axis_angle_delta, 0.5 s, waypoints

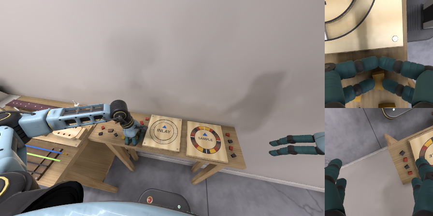R 294 -372 208, 0 0 -100, 42 91 0, 112, tips 19 -66 131, 19 66 131, -19 66 131, -19 -66 131. L 368 184 3, -3 -21 -98, -99 12 0, 0, tips 19 6 109, 19 -8 109, -19 -13 109, -19 13 109. Base. Camera 130 13 547, 65 12 -75, 17 -98 0

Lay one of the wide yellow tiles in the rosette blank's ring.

right position: 0.0 0.0 0.0; rotation: -0.04 -1.00 0.04 0.1; thumb: 0.0 0.0 0.0; index: 0.0 0.0 0.0; middle: 0.0 0.0 0.0; ring: 0.0 0.0 0.0
left position: 0.1 -0.1 1.2; rotation: 0.02 0.05 1.00 1.5; thumb: 0.0 -0.1 -0.2; index: 0.0 0.3 -0.3; middle: 0.0 0.5 -0.2; ring: 0.0 -0.5 -0.2
base: 0.0 0.0 0.0
